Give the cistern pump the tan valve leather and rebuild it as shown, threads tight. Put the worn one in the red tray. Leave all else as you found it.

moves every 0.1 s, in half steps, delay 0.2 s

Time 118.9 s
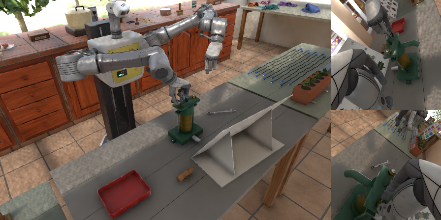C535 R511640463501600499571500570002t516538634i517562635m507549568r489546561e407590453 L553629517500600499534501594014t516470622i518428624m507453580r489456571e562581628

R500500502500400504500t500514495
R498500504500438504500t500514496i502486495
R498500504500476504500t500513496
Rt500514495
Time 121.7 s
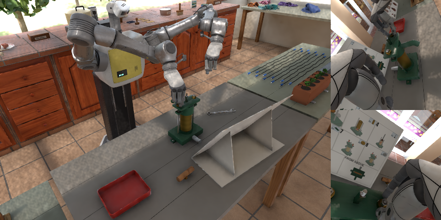C535 R512640464501600501523501403011t515531635i516570636m507547580r489543571e418560472 L553629517500600499534501594014t516470622i518428624m507453580r489456571e562581628

R498496502498618504500e608516574
R498496502496618502500
R496498502498616504500e595546559
R496498502500580504500e570534549
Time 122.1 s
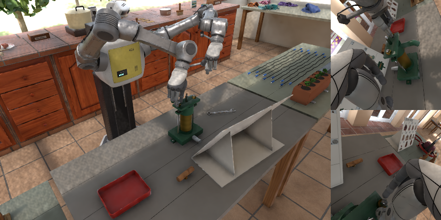C535 R512640463501600501443501418011t515531635i516570636m507547580r489543571e438560485 L553629517500600499534501594014t516470622i518428624m507453580r489456571e562581628

R498496504498534502500
hold
hold
R496500500500500500500
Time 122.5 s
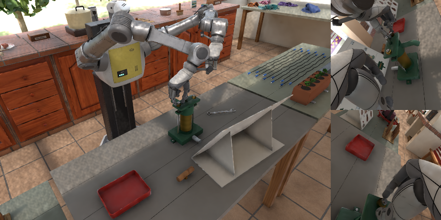C535 R512640464500600499412500452011t515531635i516570636m507547580r489543571e451565494 L553629517500600499534501594014t516470622i518428624m507453580r489456571e562581628

hold
Rt501504500i500497500
Rt501506500i500494500
R496496500
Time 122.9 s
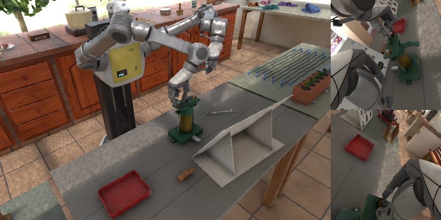C535 R512640464500600499412500452011t515531635i516570636m507547580r489543571e451565494 L553629517500600499534501594014t516470622i518428624m507453580r489456571e562581628

R496496500500502500500t501505500
Rt501505500i500500499
R498500500t501505500
R498500500500496500500t500503499i501494499
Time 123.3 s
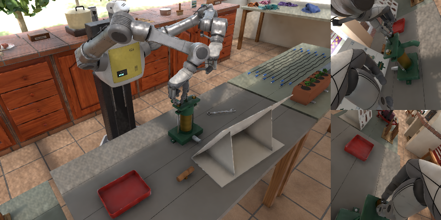C535 R512640464500600499412499453003t516538635i517565636m507547580r489543571e451565494 L553629517500600499534501594014t516470622i518428624m507453580r489456571e562581628

R496500500500486500500t501507497i502488497m500499498r500501498
R496498498500474500500t501512495i503483495m500500496r500500497
R496498498500460498500t501513495i503484494r500500497
R498498500500444498500t501513495i502485495m500500497r500500497
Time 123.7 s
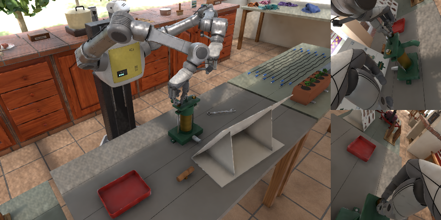C535 R512640464499600499415499447000t517539634i517564636m507547579r489544570e451564494 L553629517500600499534501594014t516470622i518428624m507453580r489456571e562581628

R498498500500420498500t501514495m500500497r500500497e448466478
R498498500500400500500t501513495m500500497r500500497
R496498500500392500500t501513496m500500497r500501497
R498498500502392498500t501514496m500500497r500501497e411484445
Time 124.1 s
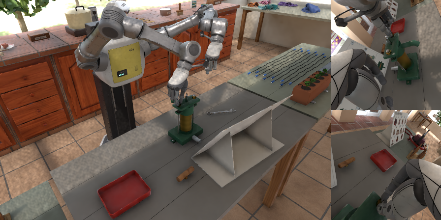C535 R512640464500600499449499414000t517539634i517563635m507548575r489544566e443559491 L553629517500600499534501594014t516470622i518428624m507453580r489456571e562581628

R498498500502392498500t501513496m500500497r500501497
R498498500502392498500t501514495m500500497r500501497e404510431
R498500500502390498500t501514495m500500497
R498500500504390498500t501515495m500501497r500501499e411534435
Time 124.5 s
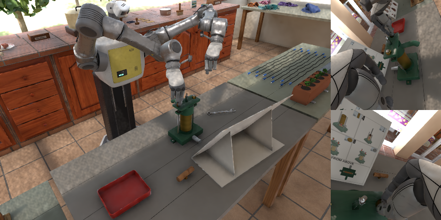C535 R512640464499600499524499403000t517539634i517563635m507548571r489545562e425554481 L553629517500600499534501594014t516470622i518428624m507453580r489456571e562581628

R496500500504392498500t501514495r500501499
R498500500504396498500t501514495i502487495
R498498500502406498500t501514495e461532467
R500498500502412498500t501514495
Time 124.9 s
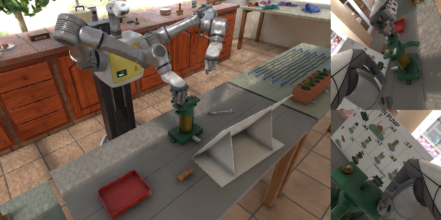C535 R511640464499600499586501448001t517539634i517563635m507549568r489546560e407560469 L553629517500600499534501594014t516470622i518428624m507453580r489456571e562581628

R500500502502414498500t501514496e488584447
R500498502502412498500t501514496e499630430
R498500498502408500500t502515495i502489496e522634442
R498500498502400502500t502516495
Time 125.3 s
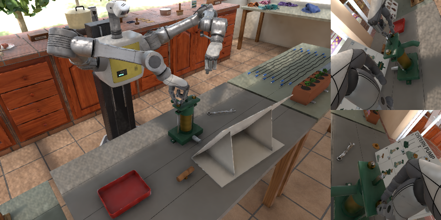C535 R512640464500600499600500509002t516537634i517562635m507549568r489546560e400569461 L553629518500600499534501594014t516470622i518428624m507453580r489456571e562581628

R498498502502392502500
R500500502502390502500e603566508
R500500502502388502500
R498498502500388502500e630532544
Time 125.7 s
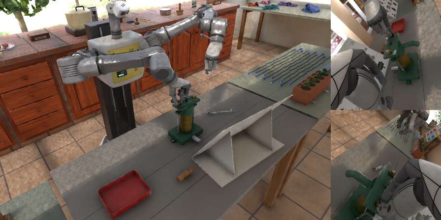C535 R511640463501600500569500573001t517538634i517562635m507549568r489546560e408592452 L553629517500600499534501594014t516470622i518428624m507453580r489456571e562581628

R498500502500406504500e616510553
R498500504500446504500
hold
hold
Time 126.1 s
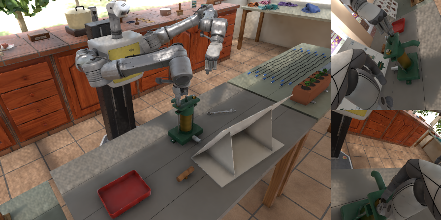C535 R512640463501600501506499600001t517539634i517563635m507549568r489546560e429598458 L553629517500600499534501594014t516470622i518428624m507453580r489456571e562581628

hold
R498498502498498502500t501509497i501492498
Rt500502500i500499500
Rt500499500i500501500
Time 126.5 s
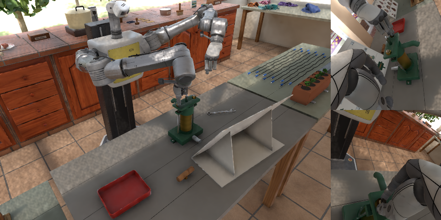C535 R512640463500600501503499600001t517539634i517563635m507549568r489546560e432598460 L553629517500600499534501594014t516470622i518428624m507453580r489456571e562581628

R496498502498510502500
R496498502498548502500t500500499i500501500
R496498500498590500500t500500499i500501500e409480461
R492498501500612500500t500497500i500504500
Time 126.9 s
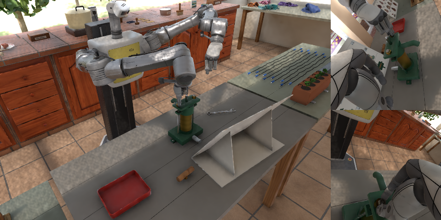C535 R512640464500600500508500600004t516536635i517564635m507549568r489546560e432598460 L553629517500600499534501594014t516470622i518428624m507453580r489456571e562581628

R492496501502618498500t499495500i499505500m500501503r500498504e388452475
R494498502502614498500t499495500m500498507r500497507e403438491
R496496500500610496500m500496507r500497507
R498498502500602496500t500499500m500499507r500499506
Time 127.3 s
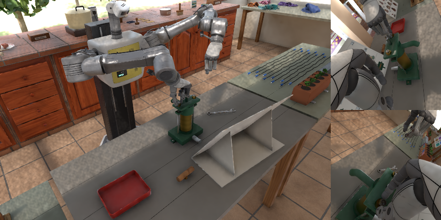C535 R512640463499600500575501566010t516533634i517568635m507549569r489545562e411591454 L552629517500600499534501594014t516470622i518428624m507453580r489456571e562581628

R498498504500594496500t500501500r500500505e475406540
R496498502500588498500m500501504
R496496502498588498500
R496498502498590498500e527454536
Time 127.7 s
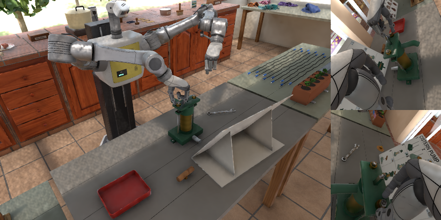C535 R512640463499600501600501501012t515531634i517570635m507547577r489543570e400574458 L553629517500600500534501594014t516470622i518428624m507453580r489456571e562581628

R498500502498596498500m500500501
R498500500498608500500e567466543
R500498500498616500500
R500496500496618500500e604468568
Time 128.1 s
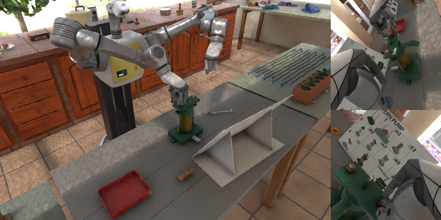C535 R511640464500600502580501440011t515532634i517570635m507547579r489543571e404562466 L553629517500600500534501594014t516470622i518428624m507453580r489456571e562581628

R498496500496618502500
R498496500496618502500
R498496500496618502500e614510569
R496498500498620504500
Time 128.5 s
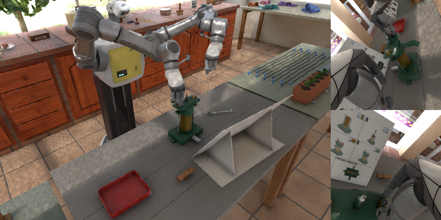C535 R512640464501600501509501400011t515532634i517570635m507547580r489543571e422556478 L553629517500600499534501594014t516470622i518428624m507453580r489456571e562581628

R496496502498620504500e608534568
R496498502498618504500
R498496502498592504500
R496498502498548504500
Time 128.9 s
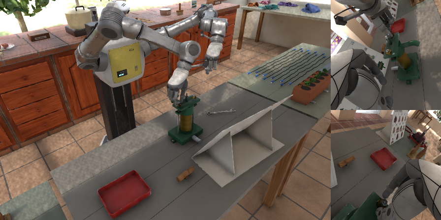C535 R512640463501600500431501427011t515532634i517570635m507547580r489543571e442559490 L553629517500600500534501594014t516470622i518428624m507453580r489456571e562581628

hold
hold
R496498500500500500500
hold
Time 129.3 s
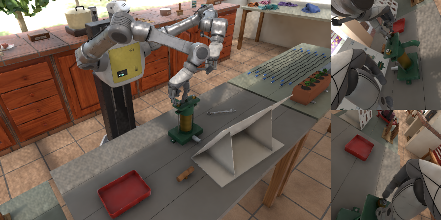C535 R512640464500600500412500452011t515532634i517570635m507547580r489543571e451565494 L553629517500600499534501594014t516470622i518428624m507453580r489456571e562581628

Rt500502500i500498500
R496498500500498500500t501505500i500495500
R496498500
R496498500500500500500t501504500i501495500
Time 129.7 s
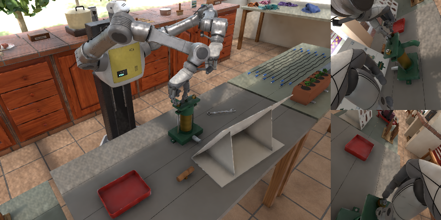C535 R512640464500600500412499452009t516532634i517569635m507547580r489543571e451565494 L553629517500600499534501594014t516470622i518428624m507453580r489456571e562581628

R496498500500504500500t501504500i501495500
Rt501504500i500499500
R498500500500498498500t501504500
R498500500500488498500t500503499i501494498
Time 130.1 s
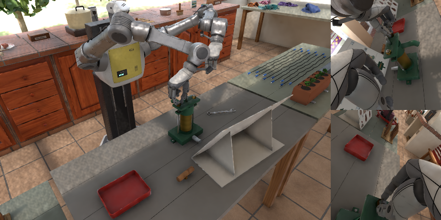C535 R512640464499600500412499453002t516538634i517565636m507547580r489543571e451565494 L553629517500600499534501594014t516470622i518428624m507453580r489456571e562581628

R496498500500478500500t500507497i502487496m500500498r500500498
R496498500500464500500t501512495i503482494m500500496r500500497e486484499
R498498500500450500500t501513495r500500497
R498498500500426498500t501513496m500500497r500500497
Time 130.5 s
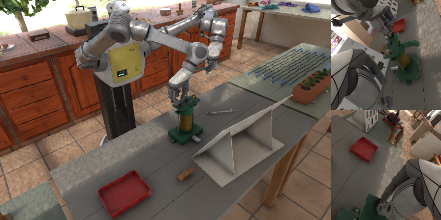C535 R512640464499600500417499444000t517539634i517564636m507547579r489543570e450564493 L553629517500600499534501594014t516470622i518428624m507453580r489456571e562581628

R498498500500404498500t501513496m500500497r500500497
R496498500500394498500t501512496m500500497r500500497e421468458
R498498500500392498500t501513496i503485495m500500497r500501497
R498498502502392498500t501513496m500500497r500501497
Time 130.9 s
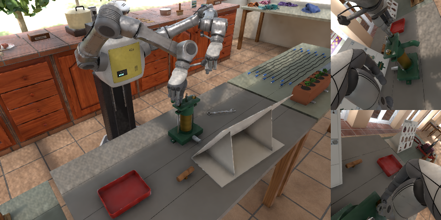C535 R512640463500600499461499408000t517539634i517563635m507547574r489543566e440557490 L553629517500600499534501594014t516470622i518428624m507453580r489456571e562581628

R498498502502392498500t501514496i502486495m500500497r500501497e404506431
R498498500502392498500t501513496m500500497r500501497
R498498500502392498500t501514496m500500497e411530435
R496500500502392498500t501514495m500501498r500501499
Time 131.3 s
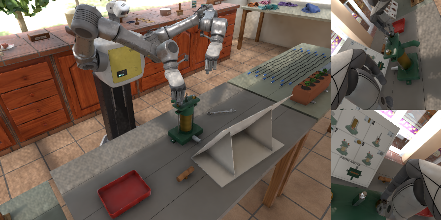C535 R512640463499600499537500407000t517539634i518562636m507547571r489545562e421555479 L553629517500600499534501594014t516470622i518428624m507453580r489456571e562581628

R496498500502392498500t501514495m500501498r500502499
R498500500504400498500t501514495e455534463
R500498500504408498500t501513496e475546464
R500498500502412498500t501513496e486586443
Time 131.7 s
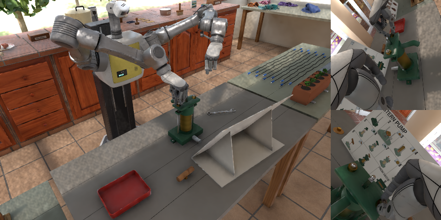C535 R511640464499600499592500460001t517539634i517563636m507548568r489546560e404561467 L553629517500600499534501594014t516470622i518428624m507453580r489456571e562581628

R500500500502412500500t501513496e497626430
R498500498502408500500t501514495
R498500500502400502500t501515495i502488496
R498498502502394502500t501514495
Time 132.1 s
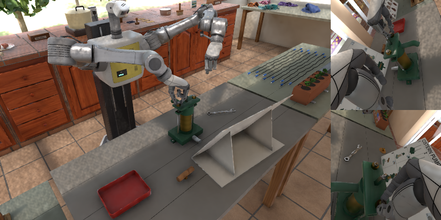C535 R512640463500600499598500522002t516537634i517561635m507548567r489547560e400576457 L553629517500600499534501594014t516470622i518428624m507453580r489456571e562581628

R498498502502390502500t501514495
R498500500502390502500t501514495i502487495e616554521
R500500502502390504500t501514495
R498500502500400504500t501513496i503485495e624514553
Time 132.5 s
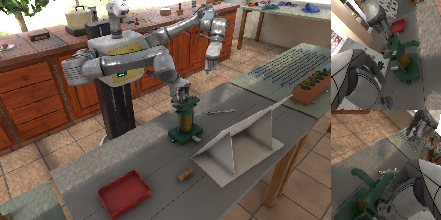C535 R511640463501600499556500583001t517538634i517562636m507548567r489547560e411594453 L553629517500600499534501594014t516470622i518428624m507453580r489456571e562581628

R498500504500438504500t501513496
R498498502500476504500t500513496
Rt501513496
Rt501514496i501486495
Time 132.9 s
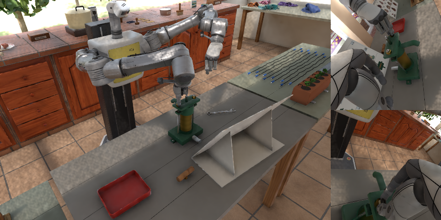C535 R512640463501600501504499600001t517538634i518562636m507548567r489547560e431597460 L553629517500600499534501594014t516470622i518428624m507453580r489456571e562581628

R496500502498500502500t501510497i501490496
R496500502498498502500t500503499i500497499
Rt500499500i501500500
R498498502i500501500
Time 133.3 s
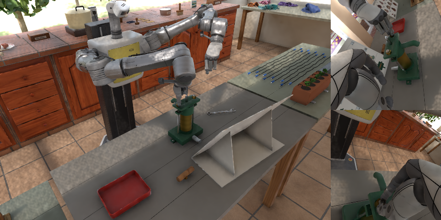C535 R512640463501600501502499600001t517538634i518562636m507548567r489547560e432598460 L553629517500600499534501594014t516470622i518428624m507453580r489456571e562581628

R498498502500512502500t500499500
R496498502500552502500t500499500i500501500e450490478
R494498500498594500500t500497500i500503500
R492496499500614498500t499494500i499506500m500500502r500498504e383464461
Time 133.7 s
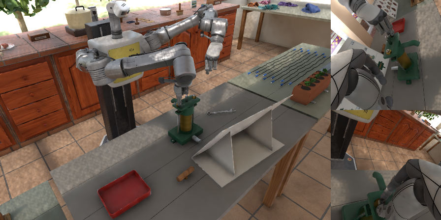C535 R512640464499600501509500600004t516536634i518564636m507548567r489547560e432597460 L553629517500600499534501594014t516470622i518428624m507453580r489456571e562581628

R492496501500618498500m500499508r500499505e388450477
R494496502502614498500t500498500m500498508r500499506e405434495
R498498504500608498500i499501500m500497506r500499506
R498498502500600496500m499499504r500499505
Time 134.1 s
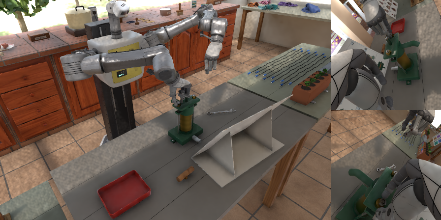C535 R512640463498600500577502564012t515530634i517570636m507547572r489546564e411590454 L552629517500600499534501594014t516470622i518428624m507453580r489456571e562581628

R498498502500592496500r500498504e477406542
R496498502500588496500
R496498504498588498500m500501502
R496498504498590498500r500500501
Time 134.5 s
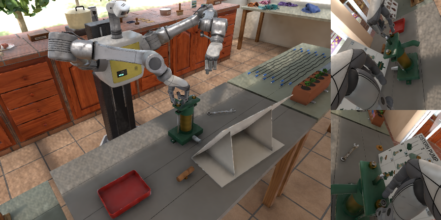C535 R512640463499600501600501500011t515531634i517570636m507546578r489544570e400572459 L553629517500600500534501594014t516470622i518428624m507453580r489456571e562581628

R498498500498598498500m500501502e545464537
R498498498498610500500
R500498500498616500500e591464559
R500498502496618500500
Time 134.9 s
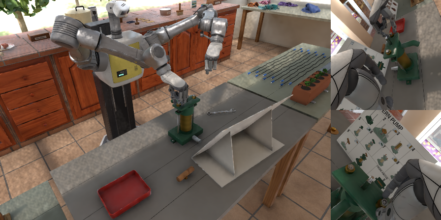C535 R511640463500600501578501438011t515531634i517570636m507547579r489543571e404561467 L553629517500600500534500594014t516470622i518428624m507453580r489456571e562581628

R498496500496618502500e612482574
R498496500496618502500
R498496500496618502500e612512572
R496498502498618504500
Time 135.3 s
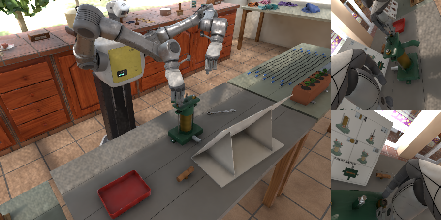C535 R512640463501600501507501400011t515531634i517570636m507547580r489543571e423555479 L553629517500600499534501594014t516470622i518428624m507453580r489456571e562581628

R496498502498620504500e605540562
R496498502498618504500
R498496502498588502500
R496498502500544502500
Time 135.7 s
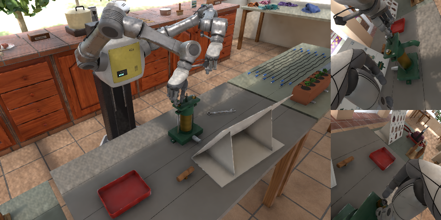C535 R512640463501600500430501429011t515531634i517570636m507547580r489543571e443558491 L553629517500600499534501594014t516470622i518428624m507453580r489456571e562581628

hold
hold
hold
hold
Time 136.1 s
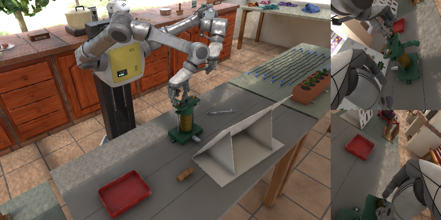C535 R512639464500600500412500452011t515531634i517570636m507547580r489543571e451564494 L553629517500600499534501594014t516470622i518428624m507453580r489456571e562581628

Rt500502500i500496500
Rt501505500i500493500
hold
R496498500500502500500t501505500i501493500
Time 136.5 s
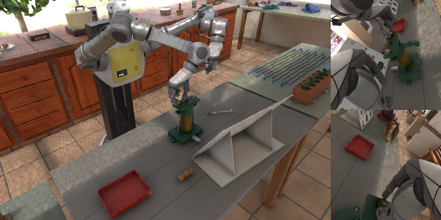C535 R512640464500600500412500452009t516532634i517568636m507547580r489543571e451564495 L553629517500600499534501594014t516470622i518428624m507453580r489456571e562581628

Rt501504500i501498499
R498500500500498500500t500504500i500499499
R498500500500488500500t500500499i501495499e502500506
R498498500500478500500t500504498i501489497m500500499r500500499
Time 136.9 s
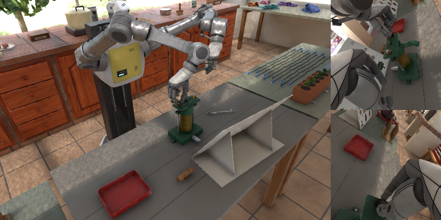C535 R512639464500600500412500453002t516538634i517565636m507547580r489543571e451564495 L553629517500600499534501594014t516470622i518428624m507453580r489456571e562581628

R496498502500466500500t501509497i503483495m500500496r500500497
R496498500500450498500t501513496i503481493
R498498500500426498500t501513496i503482494m500500497r500500497
R498498500500404498500t501513496m500500497r500500497
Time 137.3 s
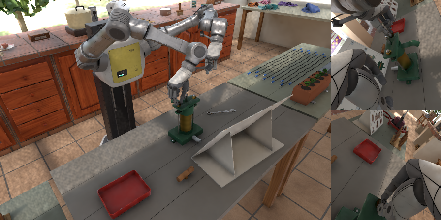C535 R511640463499600500422499437000t517539634i517563636m507547578r489544570e449562495 L553629517500600499534501594014t516470622i518428624m507453580r489456571e562581628

R498498502500392498500t501513496m500500497r500500497e423464460
R498498500500390498500t501513496m500500497r500500497
R498498502502392498500t501513496m500500497r500501497
R498500502502392498500t501514495m500500497r500501497e404508431
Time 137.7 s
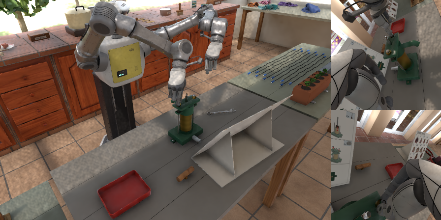C535 R512639463500600499480499402000t517538634i517562636m507547574r489544566e436554489 L553629517500600499534501594014t516470622i518428624m507453580r489456571e562581628

R498498502502392498500t501514496m500500497r500501497
R496498502502392498500t501514495m500500497e411530433
R496500500502392498500t501514496m500501497r500501498
R496500500502392498500t501513496
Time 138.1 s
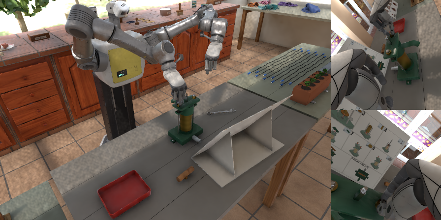C535 R512639464499600499555500416000t517538634i517562636m507548570r489545562e417554477 L553629517500600499534501594014t516470622i518428624m507453580r489456571e562581628

R498498500504400498500t501513496r500501499e455534463
R498498500504408498500t501514495r500501499e473546462
R500498502502414498500t501514495e483590439
R498500500502412500500t501514495i503484494e496630426
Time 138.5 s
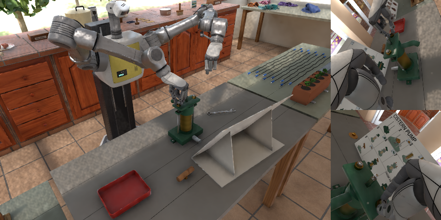C535 R512639463500600500597500476001t516538634i517562636m507549568r489546561e402561467 L553629517500600499534501594014t516470622i518428624m507453580r489456571e562581628

R496500498502408502500t501515495i502486495
R496500500502400502500t501515495
R498498502502394502500t501514496
R498500500502390502500t501514495i503485494
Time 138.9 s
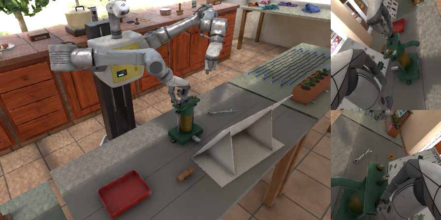C535 R512639463500600499592500538001t516538634i517561636m507549568r489546560e401581455 L553629517500600499534501594014t516470622i518428624m507453580r489456571e562581628

R498500500502390502500t501514495e616554521
R498500500502390502500t501514495
R498500502500400504500t501513496i502484494
R498500502500436504500t501513496i502483494
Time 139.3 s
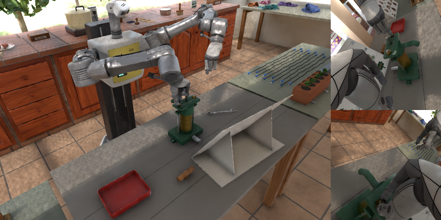C535 R512639463501600500539499592001t517539634i518562636m507549568r489546560e417595454 L553629517500600499534501594014t516470622i518428624m507453580r489456571e562581628

Rt501513496
Rt501513496
Rt501514495
Rt501510497i502488496
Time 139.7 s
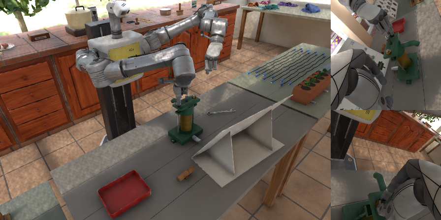C535 R512639463501600501502499600001t517538634i517562636m507549568r489546560e432599460 L553629517500600499534501594014t516470622i518428624m507453580r489456571e562581628

R498500502498498502500t500503499i500497499
Rt500499500i500501500
R498498502
R498498502498512502500t500499500i500501500e498490502
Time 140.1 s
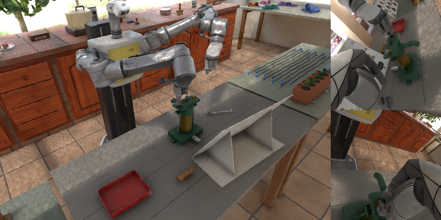C535 R512639463500600501502499600002t516538634i517563636m507549568r489546560e432599460 L553629517500600499534501594014t516470622i518428624m507453580r489456571e562581628

R496498502498554502500t500499500
R496496500500594500500t499497500i499503500
R492496499500614498500t499494500i499507500m500500502r500499504e384470459
R492496501500616498500t499494500i499506499m500500505r500497507e388454475
